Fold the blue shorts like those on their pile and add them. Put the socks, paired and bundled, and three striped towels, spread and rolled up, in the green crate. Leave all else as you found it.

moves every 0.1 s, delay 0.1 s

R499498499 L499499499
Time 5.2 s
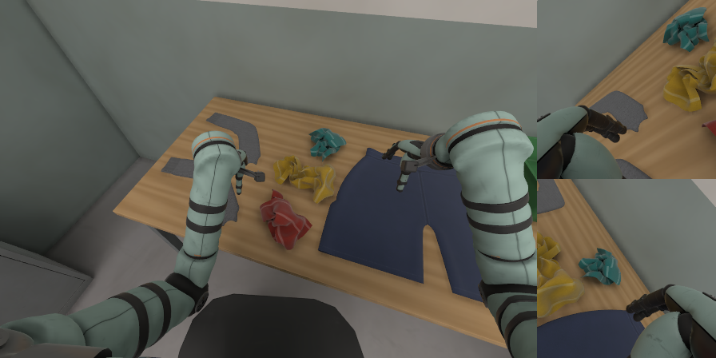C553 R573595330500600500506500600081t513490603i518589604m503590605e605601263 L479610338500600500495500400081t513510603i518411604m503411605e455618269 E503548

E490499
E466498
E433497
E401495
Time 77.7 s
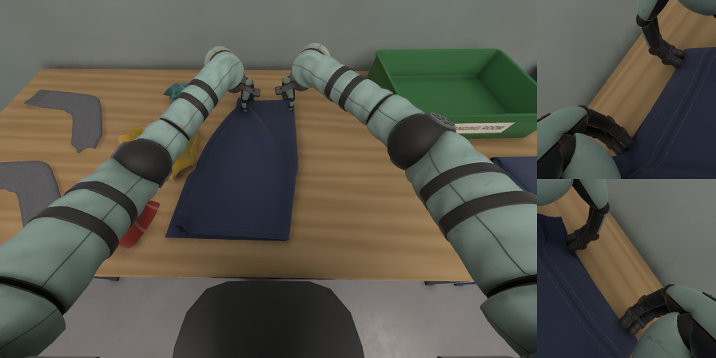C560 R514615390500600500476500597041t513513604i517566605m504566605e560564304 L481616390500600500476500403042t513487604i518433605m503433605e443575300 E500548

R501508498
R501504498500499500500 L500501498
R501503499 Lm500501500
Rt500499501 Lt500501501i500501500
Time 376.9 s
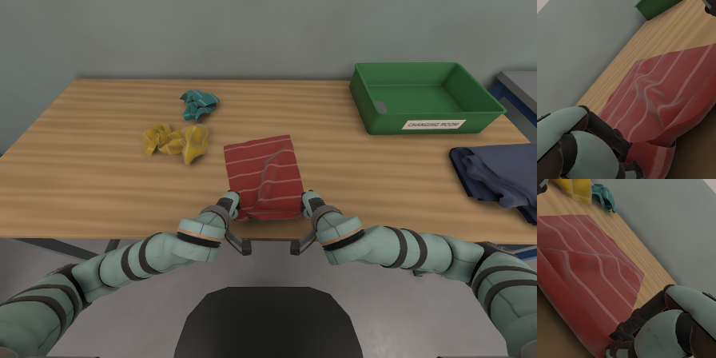C557 R523625308498598519487481597000t514531606i518543606m505541606e600601268 L477625308503598519486519403000t514469605i519458606m505458605e403610260 E500548

R500494494507500501500 L500495494507500500500
R500496495 L500496496505500500500
hold
hold
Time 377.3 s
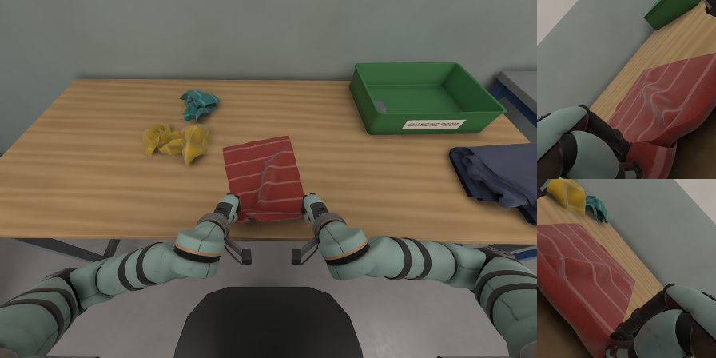C557 R523623307496596527487473595000t514531606i518543606m505541606e601602266 L477623307503596527486527405000t514469605i519458606m505458605e403610258 E500548

hold
R500499499t501527487i498484492m499493495 L499499498t502474488i497516492m499506496
Rt500510495i499500499m499506499 Lt500491495i499501498m499494499
R500498498t498489499i500517500m499519501 L500498498t499511499i500483500m499483500
R500498498t499481499i500522499m501523501 L500498497t499519499i500478500m500481500
R500498498t499476500i500522498m501517500 Lt499523500i499477499m500483501
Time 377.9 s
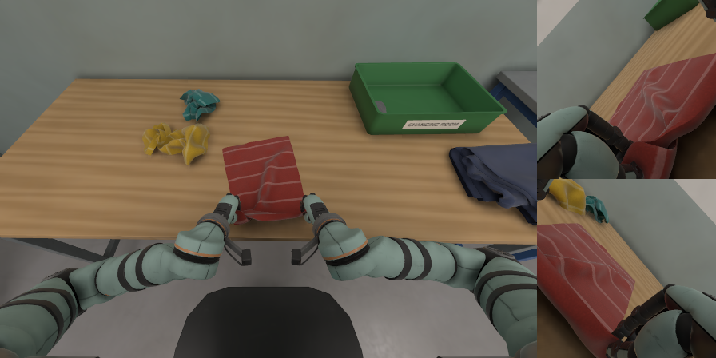C557 R523623306497596527487473595001t514533604i518547606m503546605e601602266 L477623307503596527486527405001t514467604i518454605m504453604e403611258 E500548

R499498498501500500500t499486500i500512499m501511499 L500499498t499514500i499488499m500489500
R499499498t500495500i500504500 L500498498t500505500
R499499497i500499501m500503500 L500498497
R500498497 L501498497
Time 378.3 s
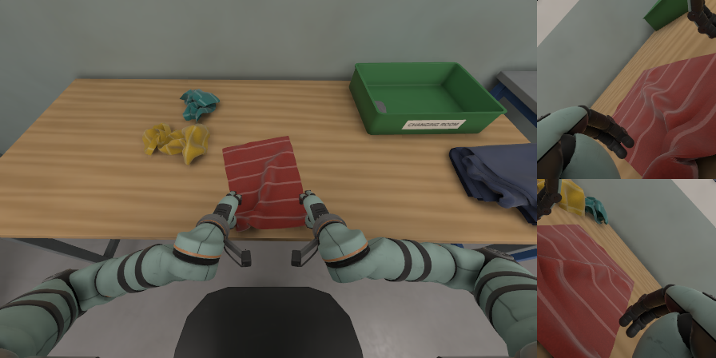C557 R523623306497596527487472595041t513512604i518567605m504564605e600602266 L477623306503596527486527405040t513488604i518434605m504436605e403611258 E500548

R500498498
R500498498 L500498498
hold
L500498499500500499500
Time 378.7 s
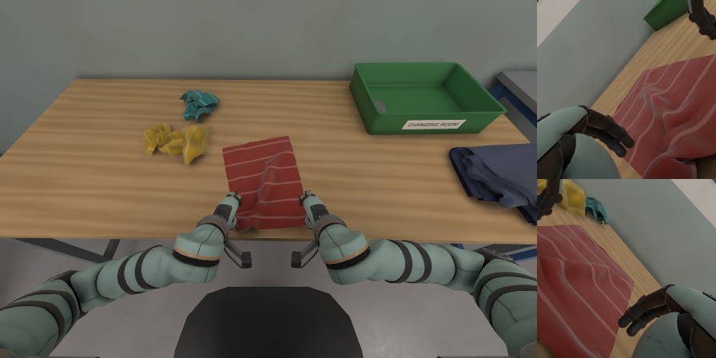C557 R523622305497596527486472595041t513513604i518565606m504566605e600603265 L477623305503596527486527405041t513488604i518434605m504434605e403611257 E500548

hold
hold
hold
R500494501496501500500 L499495501496499501500
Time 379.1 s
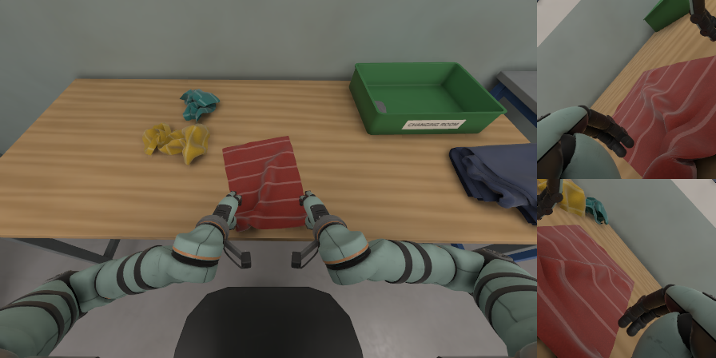C557 R523622305497596527486472595041t513513604i518565606m504566605e600603265 L477622305504596527486527405041t513488604i518434605m504434605e403611257 E500548

R501490504492502499500e492501508 L499490504492499501500e513504507
R502487509488502499500 L498486509489498502500e522506510
R503484513486502498500 L496484513486497502500e530509509
R505482515489501499500 L495483516489499501500
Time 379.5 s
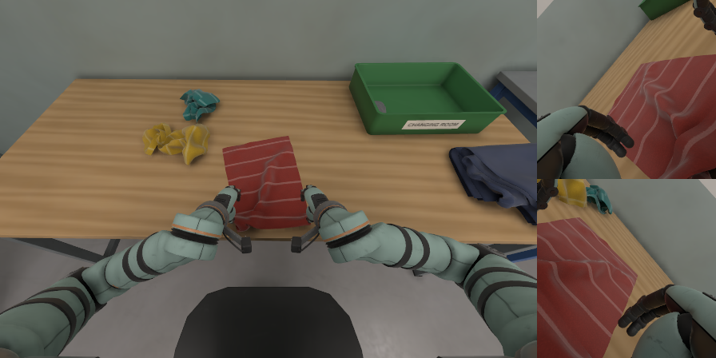C557 R523619308498599513489486598041t513513604i518565606m504566605e597603268 L476619308501599513488513402041t513488604i518434605m504434605e408613260 E500548

R507483518494500499500 L493483518494501501500
R508484519497499499500 L492484519497501501500
R508485520498499500500 L491485520498501501500
R509487521498499500500 L491487521498501500500
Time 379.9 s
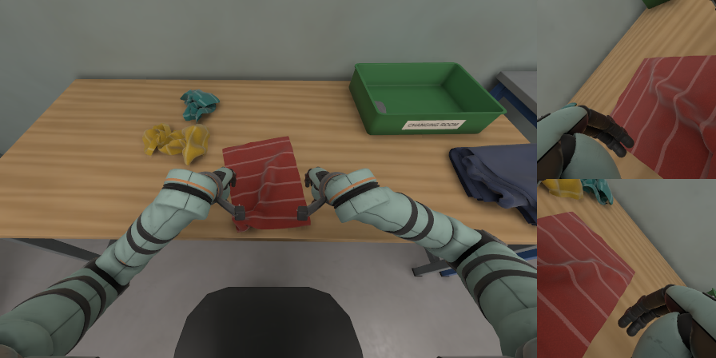C557 R526612316499600504488496599041t513513604i518565606m504566605e596600274 L473612316500600503487503401041t513488604i518434605m504434605e416613265 E500548

R510488522498499500500 L490488522498501500500
R511489522498499500500 L489489522
R511490522 L489490522499500501500
R510490522500499499500 L489490522
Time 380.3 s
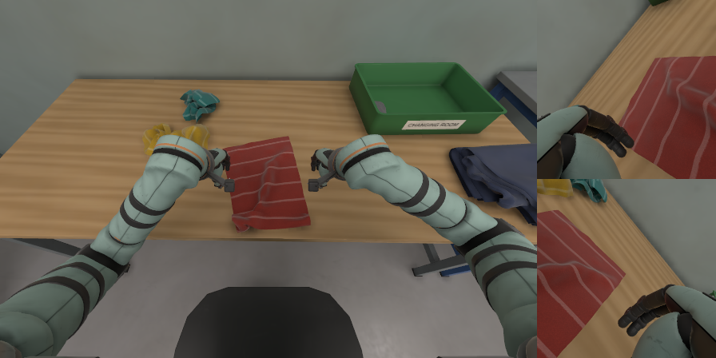C557 R531608326499600500487500599041t513513604i518565606m504566605e599594278 L468608326500600500486500401041t513488604i518434605m504434605e414609272 E500548

R511491522 L489490522
R511492522e500497504 L489491522
R512492522 L488493522
R512493522 L488493522
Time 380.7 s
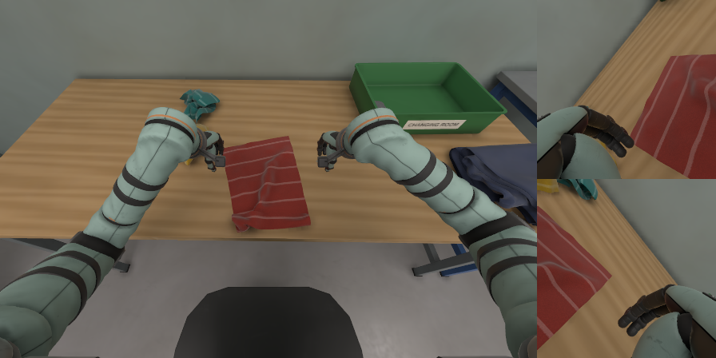C557 R536604336500600500486500599041t513513604i518565606m504566605e600590280 L464604336499600499486499401041t513488604i518434605m504434605e413604277 E500548

R511494521 L488493521
R509495516 L490495516
R507496510 L493497511
R503497505 L497497505
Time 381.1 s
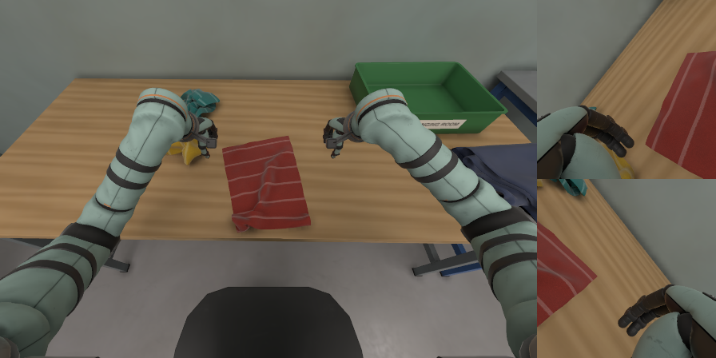C557 R541602345500600500486500599041t513513604i518565606m504566605e600588282 L459602345500600499486499401041t513488604i518434605m504434605e411600280 E500548

hold
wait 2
L500499499
hold
hold
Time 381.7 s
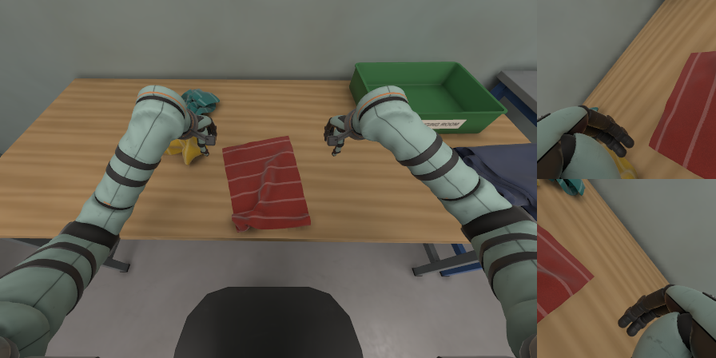C557 R541602346500600500486500599041t513513604i518565606m504566605e600587282 L459602346499600500486500401041t513488604i518434605m504434605e411600281 E500548

R499499499
hold
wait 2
R496498504t500503500i500498500 L501499502t500498500
R491498510t500511499i500492499m500497500 L502499505500498500500t500491499i500504500m500502500
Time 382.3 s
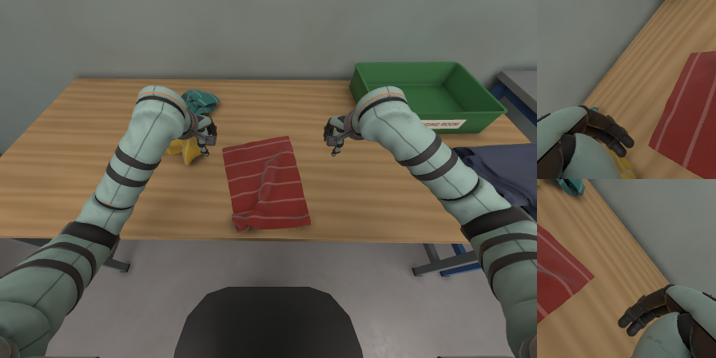C557 R541602346500600500486500599041t513513604i518565606m504566605e600587282 L459602346499600500486500401041t513488604i518434605m504434605e411600281 E500548

R485499515500499500500t500503500i500498500m500499500 L503499509500497500500t500498500i500502500
R482501518500498500500t500499500m500498500 L504500511500497500500t500494500i500504500
R481501520i500503500 L505501511501496500500t500502501i500500501
R481501521501498500500 L504502511501495500500
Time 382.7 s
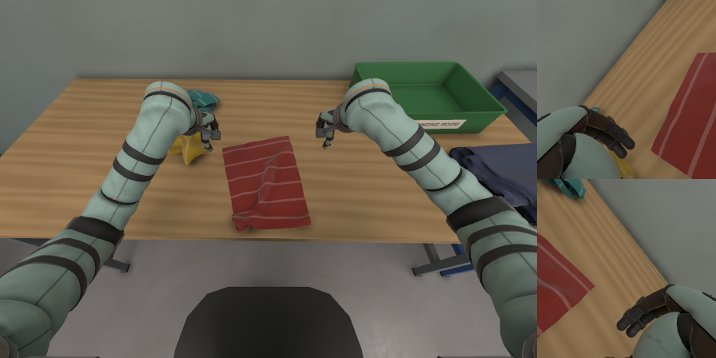C557 R535603352500600500485500599033t513518604i518562605m504564605e594587287 L460603350499600499490499401034t513483604i518436605m504436605e413599283 E500548

R481502520501498501500t500499500 L504502511501495499500
R482504520501498501500 L505503511500495499500
R482505520501498500500 L505505511500495500500
R481506520501498500500 L505507511501495500500
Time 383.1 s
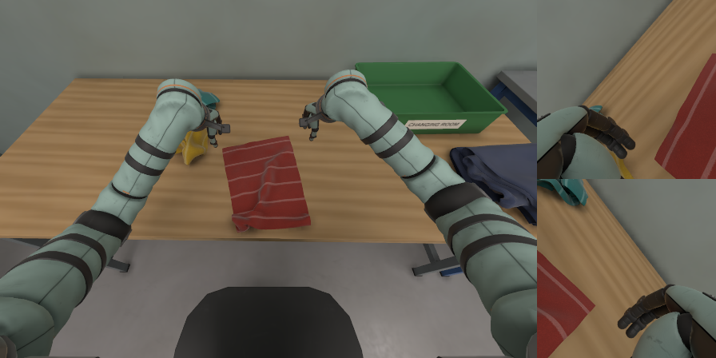C557 R527605362500600500482500598036t513515604i518563605m504564605e584586293 L462605355500600500497500400036t513484605i518436606m504436605e417598285 E500548

R482508519501498500500 L504508511501495500500
R483511518501497500500 L504510511501494500500
R484513517501497501500 L504513510501493500500
R486516515500497501500 L503516508500492500500
